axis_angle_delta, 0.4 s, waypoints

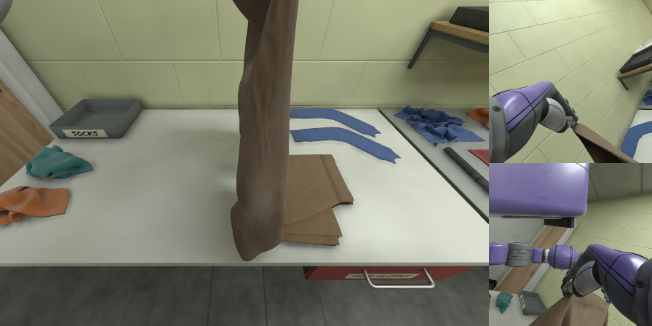R 379 -28 1321, 44 63 -64, 37 52 77, 0, tips 15 37 125, 22 52 126, 3 52 126, -13 47 122. L 718 -27 1322, 47 -33 -82, -67 47 -58, 0, tips 13 -44 123, 21 -47 125, 6 -52 127, -13 -47 122. Base. Head 0 45. Camera 181 0 1272, 71 0 -71, 0 -100 0

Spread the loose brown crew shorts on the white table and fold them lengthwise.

right position: -0.1 0.0 0.0; thumb: 0.6 4.3 -2.5; index: -0.4 -2.6 -1.4; middle: 0.1 -1.3 -0.8; ring: 0.0 0.0 0.0
left position: 0.0 0.0 0.0; rotation: -0.17 -0.82 -0.54 0.1; thumb: 0.8 -3.5 -2.1; index: -0.3 2.1 -1.2; middle: -0.1 1.5 -0.9; ring: 0.0 -0.1 0.0
base: 0.0 0.0 0.0
head: 0.0 -0.1
